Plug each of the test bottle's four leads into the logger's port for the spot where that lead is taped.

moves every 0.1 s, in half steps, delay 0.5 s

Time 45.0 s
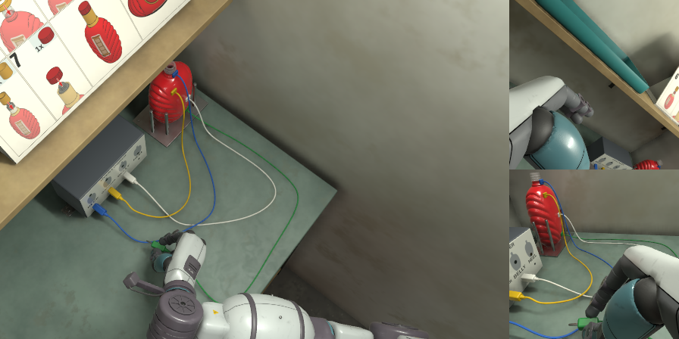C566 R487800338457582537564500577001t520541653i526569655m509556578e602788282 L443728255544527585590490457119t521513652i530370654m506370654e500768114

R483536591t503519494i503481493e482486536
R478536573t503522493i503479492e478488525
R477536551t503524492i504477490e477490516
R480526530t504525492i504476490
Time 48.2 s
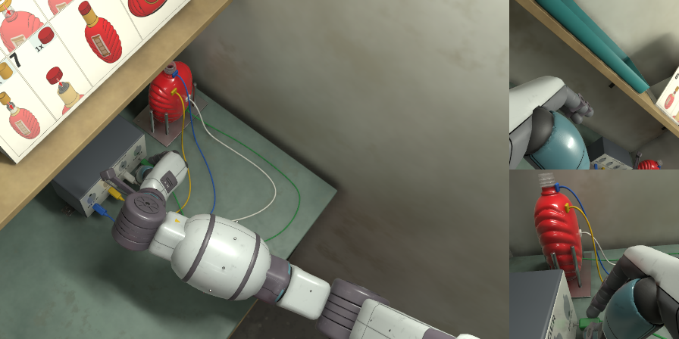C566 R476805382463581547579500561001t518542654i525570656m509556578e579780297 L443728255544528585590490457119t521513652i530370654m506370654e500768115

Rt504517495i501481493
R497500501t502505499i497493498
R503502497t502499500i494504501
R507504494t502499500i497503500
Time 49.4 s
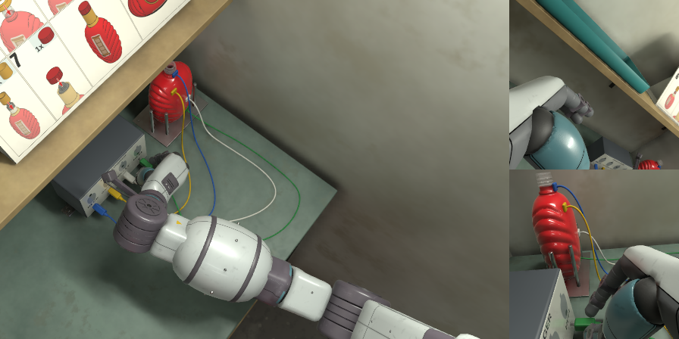C566 R478806380463581547579500561004t518540653i528573656m509556578e581782295 L443728256544528585590490457119t521513652i530370654m506370654e500768115

Rm500499505
Rt500501500i499501500
R499500502t500504500i500498500
Ri500496500
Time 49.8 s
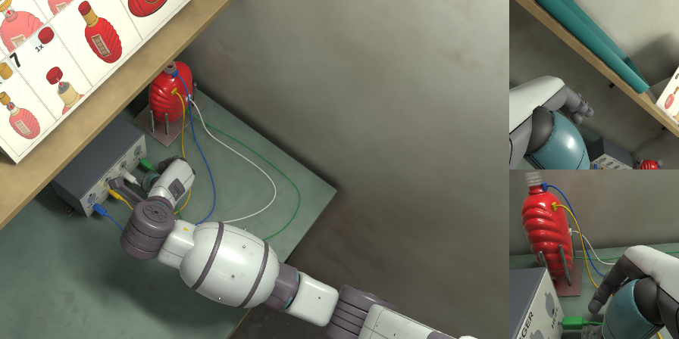C566 R480806378463580547579500561008t521539653i524578654m509555588e583783294 L443728255544528585590490457119t521513652i530370654m506370654e500768115

Rt500504500
Rt500504500i500496500
Ri500496500
Rt500504500i500496500
Rt500504500i500495500
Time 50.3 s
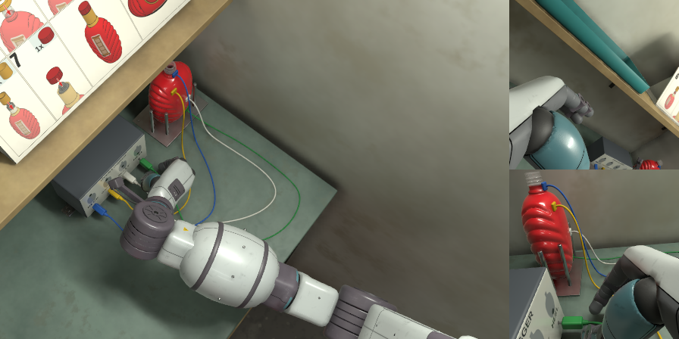C566 R480806378463580547579500561004t521541653i524577655m509554593e583783294 L443728255544528585590490457119t521513652i530370654m506370654e500768115

Rt500504500i500495500
Rt500504500i501495500
Rt500501500i500498500
R497500501t500506498i501493498m500500499
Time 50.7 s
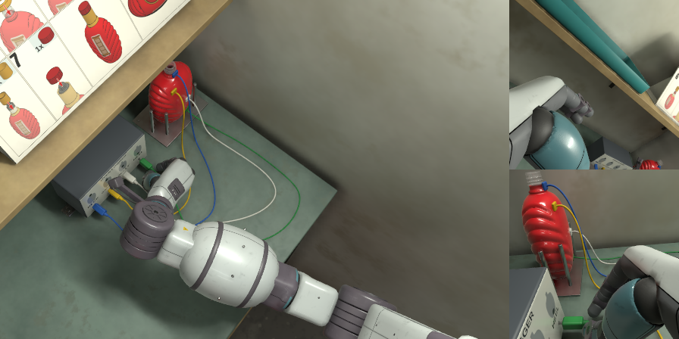C566 R480806378463580547579500561000t521545653i524571655m509554593e583783294 L443728255544528585590490457119t521513652i530370654m506370654e500768115

Ri501493498m500500496
R494500504t501506498
R490500507m500500496
R486500507m500500497e491494509
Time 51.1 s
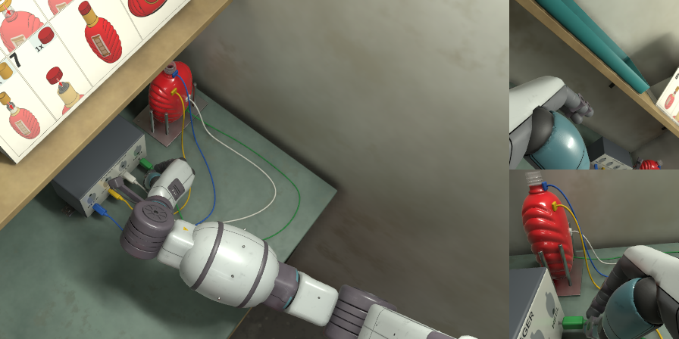C566 R480806378463580547579500561000t521549653i525567656m509554593e583783294 L443728255544528585590490457119t521513652i530370654m506370654e500768115

R486500507
R485498509
R483500510
hold
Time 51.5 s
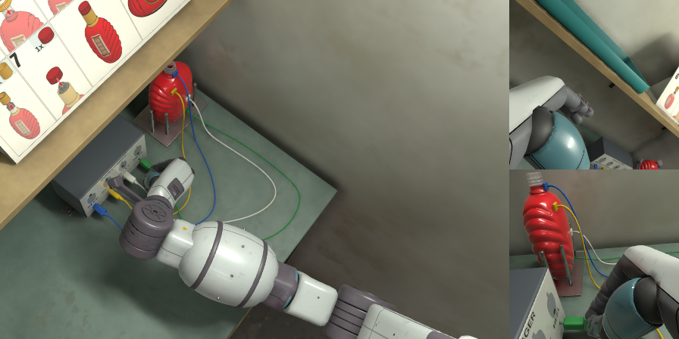C566 R479806378463580547579500561000t520552652i525564655m509554589e582782295 L443728255544528585590490457119t521513652i530370654m506370654e500768115

hold
Rt503504499i502491497m500500499
Rt503505499i502490497m500500498
Rt503506498i502489496m500500497
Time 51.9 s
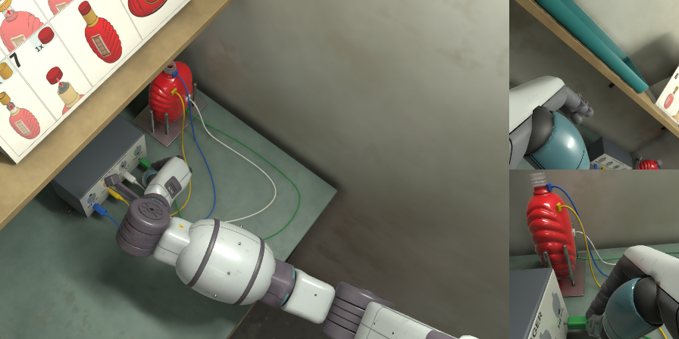C566 R478806379464581547579500561000t519552652i525567656m509555587e581781296 L443728255544528585590490457119t521513652i530370654m506370654e500768115

R486502507t503507498i502488496
R483500508i502487496m500500498
R483500508m500501498
R487502505t503502500i501492498m500500499
R489502506501498503500t503503499i502490497m500500501
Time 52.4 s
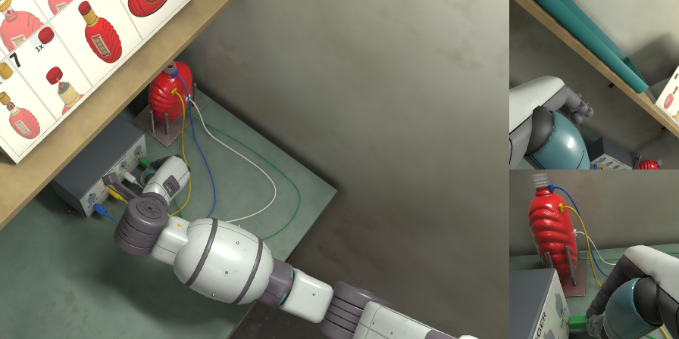C566 R478805379464581547579500561000t519553652i524568656m509555585e580781296 L443727255544528585590490457119t521513652i530370654m506370654e500768115

R489502506t503505499i502489497
Rt503507498i502487496
Ri502487496m500500499
Ri502488496m500500499
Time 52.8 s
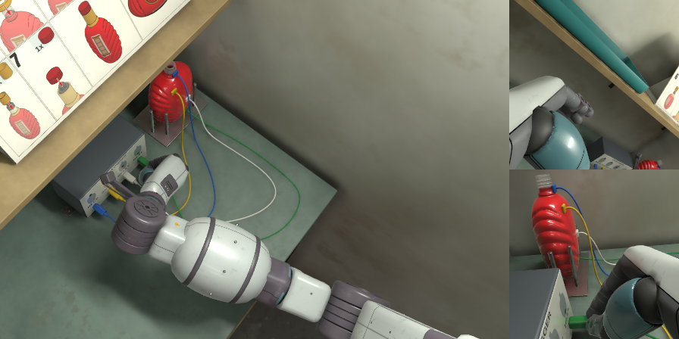C566 R477805379464581547579500561000t519553652i524568656m509555582e579781296 L443728255544528585590490457119t521513652i530370654m506370654e500768115

R500506500t503496500i500500499m500500502
R503500497t503475502i498521501m500499507
R510490493500498500500t503468502i497531500m500499509
R516474488502496501500t501467501i497535499m500500507
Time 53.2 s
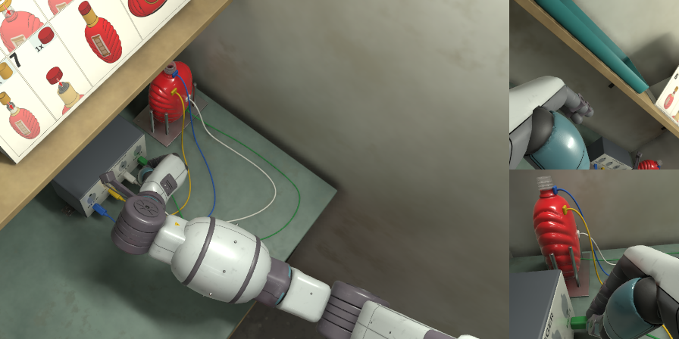C566 R476804380463580547579501561000t519553652i525567656m509555584e579781296 L443728255544528585590490457119t521513652i530370654m506370654e500768115

R526452481503492503500t500480499i498520498m500500503
R533436471503490503500t500486499m500501501e548504506
R540428459503490503500t500495499i500501500e557504506
R543426447505488504500t500499500
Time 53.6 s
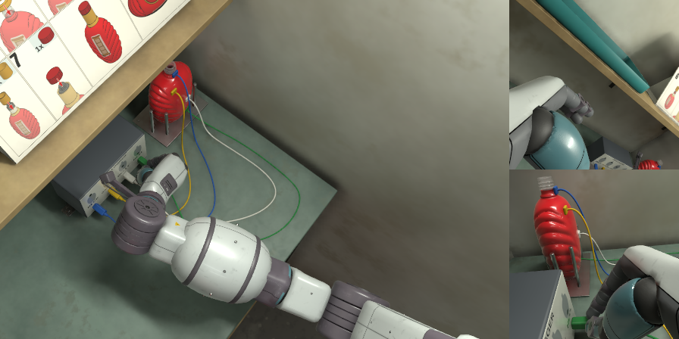C566 R476804379463580547579501562006t521539654i524577656m509554588e580781296 L443728255544528585590490457119t521513652i530370654m506370654e500768114

R548436436505486502500
R546446431505488502500
R542462431503490503500e557508484
R533478436503490503500e552506486
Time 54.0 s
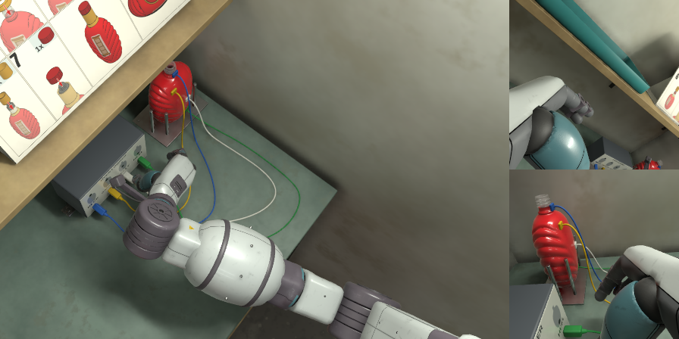C566 R482794374459579546575501566047t521512653i521604655m509554592e590782296 L443728255544527585590490457119t521513652i530370654m506370654e500768114

R527490449502492501500e543504486
R520496461502494501500e533504486
R510496478
R504502491
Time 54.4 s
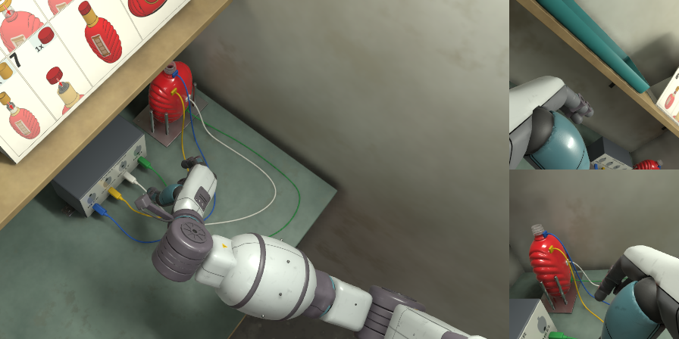C566 R491781361453576545569500572047t521512653i521603655m509555593e603784293 L443728255544527585590490457119t521513652i530370654m506370654e500768115

hold
hold
hold
hold
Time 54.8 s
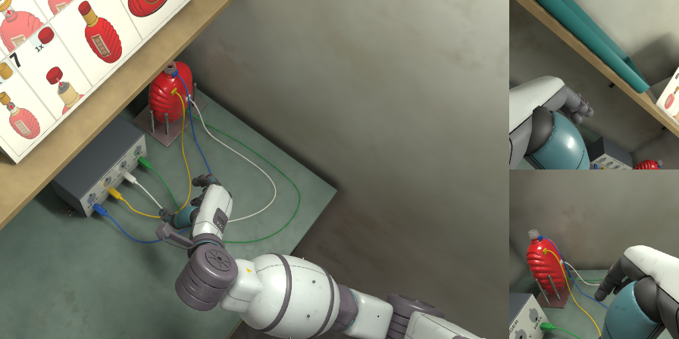C566 R496778351449574544565500576047t521512653i521603655m509555593e610785291 L443728255544528585590490457119t521513652i530370654m506370654e500768115

hold
hold
hold
hold
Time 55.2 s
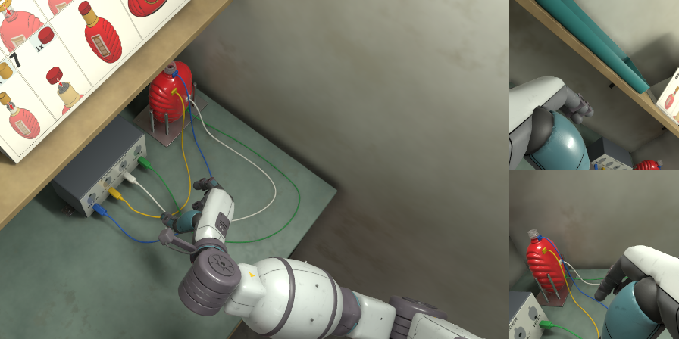C566 R497778351449574544565500576047t521512653i521603655m509555593e610785291 L443728255544528585590490457119t521513652i530370654m506370654e500768115

hold
hold
hold
hold
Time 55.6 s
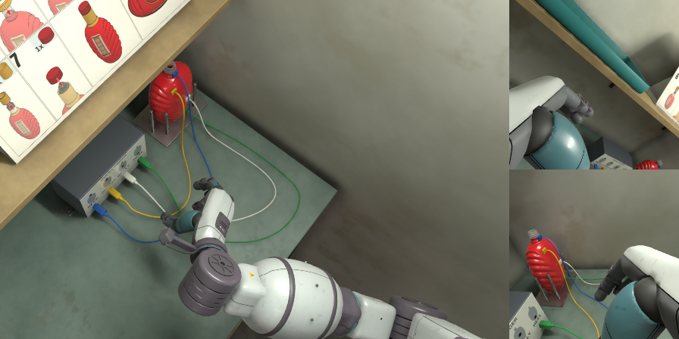C566 R497778351449574544565500576047t521512653i521603655m509555593e610785291 L443728255544528585590490457119t521513652i530370654m506370654e500768115

hold
hold
hold
hold
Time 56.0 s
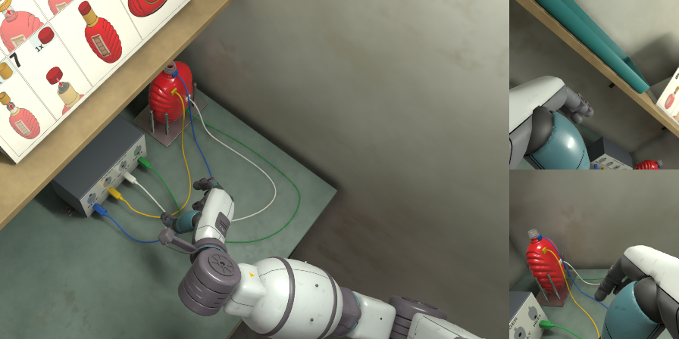C566 R497778351449574544565500576047t521512653i521603655m509555593e610785291 L443728255544528585590490457119t521513652i530370654m506370654e500768115

done
